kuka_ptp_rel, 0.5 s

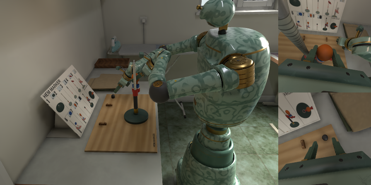R joints 72 36 -81 86 56 -77 -89, 643 -222 83, 61 -10 -79, -16 -99 0, 48. L joints 82 8 -81 112 71 -121 -57, 499 -53 249, 74 -14 -65, -18 -98 0, 46. Torso joints 328. Base. Camera 411 940 713, 6 -87 -49, -100 -5 -3

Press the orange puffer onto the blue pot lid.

R: PTP_REL {A1 0.01, A2 -0.06, A3 0.00, A4 -0.14, A5 0.01, A6 0.07, A7 -0.09}
L: PTP_REL {A1 -0.92, A2 0.13, A3 -0.90, A4 -0.31, A5 -1.85, A6 1.25, A7 -0.42}
L: GRIP(35.8)
